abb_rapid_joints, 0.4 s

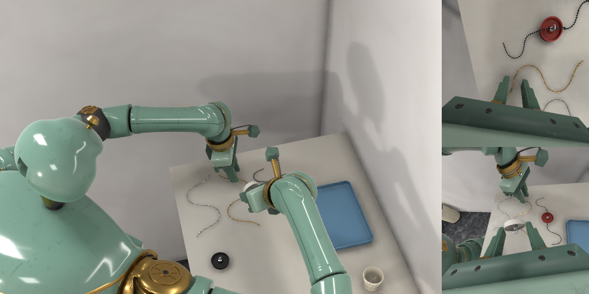R joints 80 74 -63 125 120 -66 2, 472 -205 962, 27 64 -72, 89 -46 -7, 44. L joints 88 -2 -80 61 102 -96 26, 583 -73 829, 9 -18 -98, -90 -44 0, 26. Torso joints 232. Camera -287 -709 2184, 52 40 -76, 55 -84 -7
T_ROB_R: MoveAbsJ [79.8,73.9,-63.2,124.7,120.1,-65.6,2.3], vmax, fine, tool0;
T_ROB_R: g_MoveTo 43.6;
T_ROB_L: MoveAbsJ [88.1,-1.5,-80.5,61.2,101.9,-95.5,26.4], vmax, fine, tool0;
T_ROB_L: g_MoveTo 25.6;
Set_torso [231.6];

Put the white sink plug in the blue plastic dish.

T_ROB_R: MoveAbsJ [78.6,74.7,-62.7,124.7,120.8,-63.0,-0.2], vmax, fine, tool0;
T_ROB_R: g_MoveTo 34.7;
T_ROB_L: MoveAbsJ [88.0,-1.4,-80.6,61.4,101.5,-95.2,26.5], vmax, fine, tool0;
